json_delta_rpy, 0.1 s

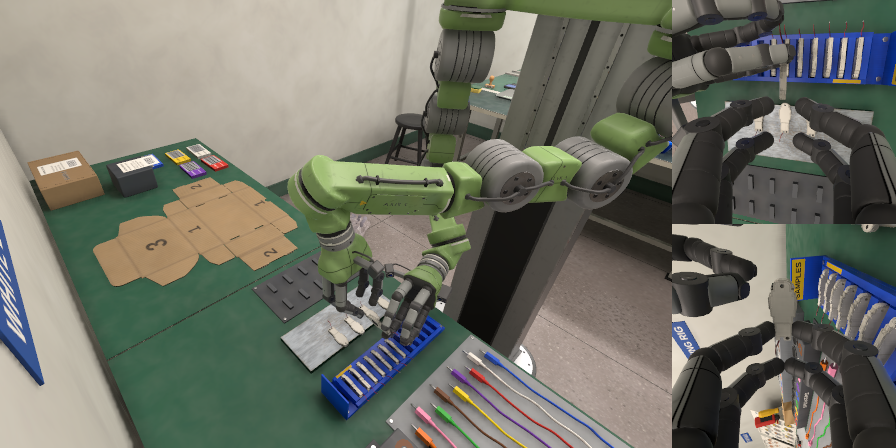R 534 49 96, 95 25 -20, -21 0 -98, 11, tips 18 -14 146, 18 13 146, -18 7 144, -18 -7 144. L 550 -32 124, -20 20 -96, 98 1 -21, 17, tips 19 17 146, 18 -16 146, -18 -17 147, -18 17 146. Base. Camera 897 277 636, -55 -60 -59, -75 66 2

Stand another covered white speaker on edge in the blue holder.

{"right": {"grip": 0.00}, "left": {"position": {"x": -1.6, "y": 2.4, "z": -7.7}}}
